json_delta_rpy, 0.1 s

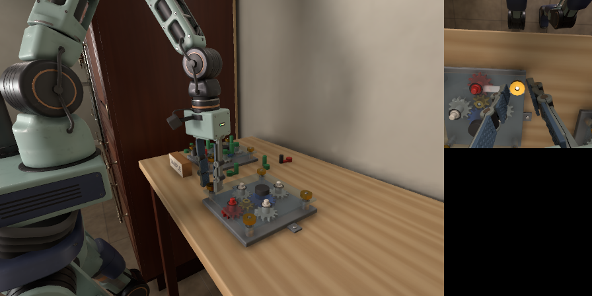R 326 -128 67, 1 0 -100, -24 97 -1, 35. Base. Camera 61 -583 332, 52 79 -32, 82 -56 -4

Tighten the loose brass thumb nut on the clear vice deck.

{"arm": {"rotation": {"roll": 0.0, "pitch": 0.0, "yaw": 12.0}}}
